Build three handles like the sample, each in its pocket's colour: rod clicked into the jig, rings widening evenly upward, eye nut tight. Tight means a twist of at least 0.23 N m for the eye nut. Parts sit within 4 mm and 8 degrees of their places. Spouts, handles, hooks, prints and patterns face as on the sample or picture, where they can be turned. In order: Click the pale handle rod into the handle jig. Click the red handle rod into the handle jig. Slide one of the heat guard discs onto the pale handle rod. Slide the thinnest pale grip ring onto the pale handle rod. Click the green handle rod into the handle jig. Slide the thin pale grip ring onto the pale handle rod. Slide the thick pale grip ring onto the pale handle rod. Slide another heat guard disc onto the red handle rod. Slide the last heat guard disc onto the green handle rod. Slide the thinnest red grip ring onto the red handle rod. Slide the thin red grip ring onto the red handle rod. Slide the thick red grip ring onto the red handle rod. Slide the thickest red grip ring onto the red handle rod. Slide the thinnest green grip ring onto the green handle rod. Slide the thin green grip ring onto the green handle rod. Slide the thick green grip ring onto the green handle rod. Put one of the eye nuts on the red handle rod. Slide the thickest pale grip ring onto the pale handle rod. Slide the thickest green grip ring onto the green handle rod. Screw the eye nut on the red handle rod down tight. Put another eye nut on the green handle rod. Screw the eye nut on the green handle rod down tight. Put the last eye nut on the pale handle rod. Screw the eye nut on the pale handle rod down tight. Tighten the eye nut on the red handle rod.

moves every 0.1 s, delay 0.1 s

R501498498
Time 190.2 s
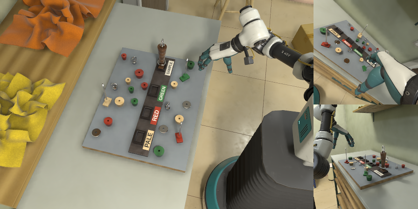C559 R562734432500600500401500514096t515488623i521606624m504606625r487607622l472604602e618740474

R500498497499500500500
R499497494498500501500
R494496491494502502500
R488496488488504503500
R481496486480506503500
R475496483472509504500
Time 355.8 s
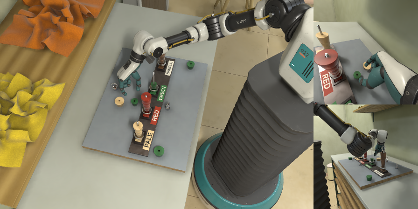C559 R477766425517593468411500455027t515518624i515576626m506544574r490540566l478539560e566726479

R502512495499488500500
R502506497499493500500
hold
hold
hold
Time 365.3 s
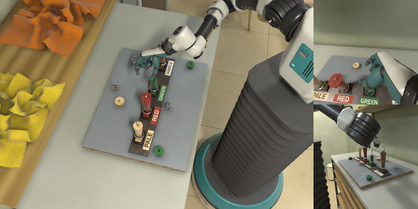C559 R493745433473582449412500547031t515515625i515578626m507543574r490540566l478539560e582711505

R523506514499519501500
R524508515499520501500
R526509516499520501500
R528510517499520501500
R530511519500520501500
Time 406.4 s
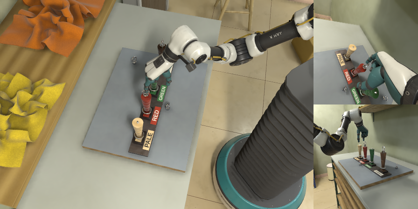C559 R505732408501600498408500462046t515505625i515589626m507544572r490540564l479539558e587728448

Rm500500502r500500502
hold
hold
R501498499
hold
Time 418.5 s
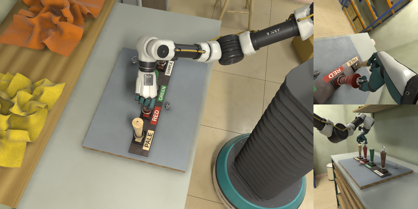C559 R494744398478597496515500401022t517521606i517573608m506543574r490540566l479539560e573713438

R496497498500519497500
R495497498500520497500
R495497499500520498500
R495497500500520497500t499502500
R495498500500520497500
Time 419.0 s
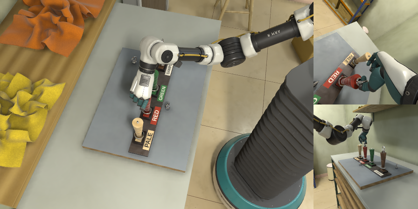C559 R491744399483599503482500402022t517520607i517573608m506543574r490540566l479539560e575716437

R495497500499521497500
R495497501499521498500
R495497502499521498500t500503499
R496498502499520497500
R496498502499520497500
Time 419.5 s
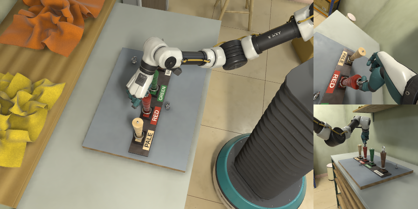C559 R488744400490599506449500414022t517520607i517573608m506543574r490540566l479539560e577719436

R496497503499520498500
R496497503498521498500
R496497504498521498500
R497497504498521498500t500503500
R497497504498520498500
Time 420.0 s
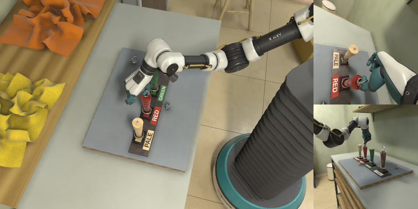C559 R486744402496600504422500437022t517521606i517573608m506543574r490540566l479539560e579721434

R497497504498520498500
R497497505498521499500
R498497506497521499500t500504499
R498497506497521499500
R499498506497521499500
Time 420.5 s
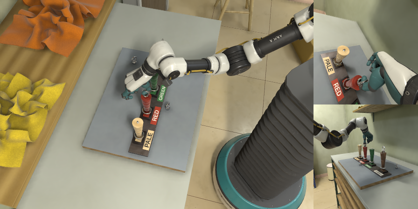C559 R485744404500600500406500467022t516521606i517573608m506543574r490540566l479539560e580722432

R499498506498521499500
R499497506497520499500t501503500
R500497507497520499500
R500498507497521500500
R501498507497521500500
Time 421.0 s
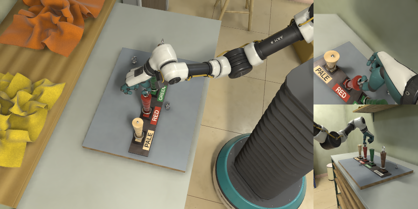C559 R485744407500600494400500501021t516522606i517573608m506543574r490540566l479539560e582724430

R502498506497521500500
R502498507498521500500
R502498507498521501500
R503498507498521501500
R503498507497521501500
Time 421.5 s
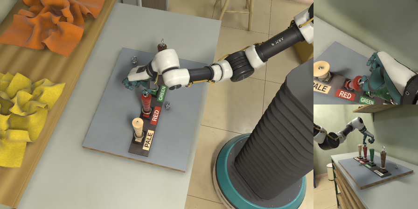C559 R485744410495599489407500536021t516522606i517573608m506543574r490540566l479539560e583725427

R504498507497521501500t501502500
R504498506497521501500
R505498506498521501500
R505498506498521502500
R506498506498522502500
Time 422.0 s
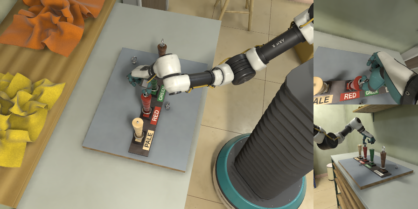C559 R487744412489599487424500565021t516522606i517573608m506543574r490540566l479539560e584725424

R506498505498522502500
R506499505498521502500t501501499
R507499504499521502500
R507498504499521502500
R508498503499522502500
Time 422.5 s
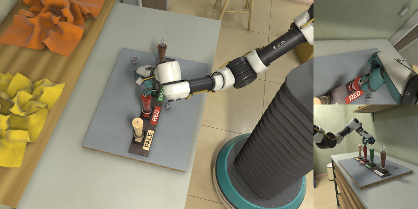C559 R489744414480597489451500587021t517522606i517573608m506543574r490540566l479539560e584724420

R508498503499521503500
R506498502499514502500
Rt501501500
hold
hold
